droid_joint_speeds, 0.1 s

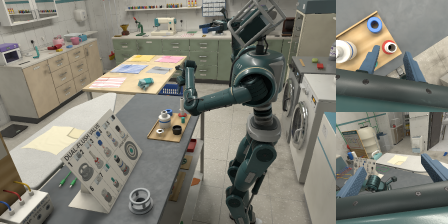R joints 41 67 30 135 -84 74 22, 339 -268 572, 84 54 -7, 55 -84 3, 110. L joints 63 -5 -60 89 -135 96 29, 462 -139 206, 30 -30 -91, -71 -71 0, 48. Torso joints 478. Base. Camera 125 1288 817, 26 -85 -46, -96 -27 -6

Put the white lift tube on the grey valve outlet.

[-0.02, -0.03, 0.03, 0.00, 0.00, 0.02, -0.01, 0.00, 0.08, -0.24, -0.06, -0.55, 0.12, 0.01, -0.07, 0.56, 0.003, 0.000, 0.000, 0.00]
